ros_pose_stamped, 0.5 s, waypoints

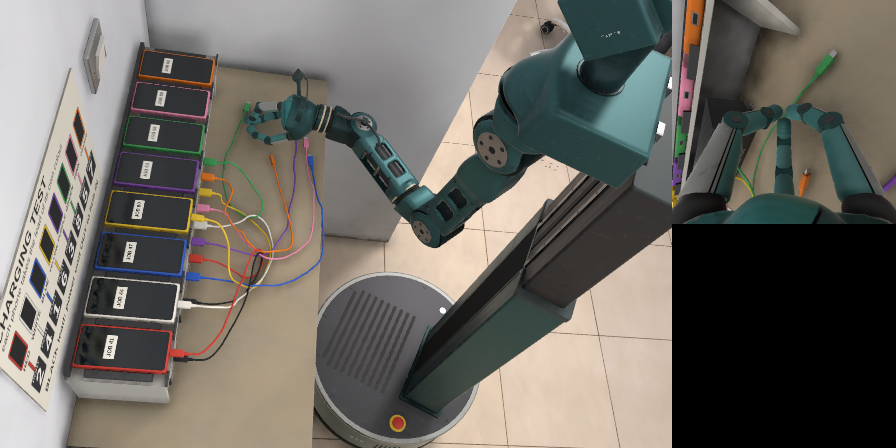R 569 -74 46, 81 22 -54, -52 -14 -84, 6, tips 0 -11 153, 10 6 153, -10 6 152. Base. Camera 205 733 1228, 7 -49 -87, -89 -41 17
pose: {position: {x: 0.5685, y: -0.0742, z: 0.0458}, orientation: {x: -0.696, y: 0.533, z: -0.293, w: 0.382}}
gripper: {position: 0.0058}
thumb: {thumb_x: 0.0000, thumb_y: -0.0110, thumb_z: 0.1527}
index: {index_x: 0.0097, index_y: 0.0056, index_z: 0.1528}
middle: {middle_x: -0.0099, middle_y: 0.0057, middle_z: 0.1524}
base: {forward: 0.0000, left: 0.0000, turn_left: 0.000}

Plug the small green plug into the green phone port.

pose: {position: {x: 0.5843, y: -0.1035, z: 0.0709}, orientation: {x: -0.548, y: 0.664, z: -0.379, w: 0.340}}
gripper: {position: 0.0189}
thumb: {thumb_x: 0.0000, thumb_y: -0.0180, thumb_z: 0.1527}
index: {index_x: 0.0157, index_y: 0.0086, index_z: 0.1528}
middle: {middle_x: -0.0159, middle_y: 0.0087, middle_z: 0.1524}
base: {forward: -0.0001, left: 0.0000, turn_left: 0.000}
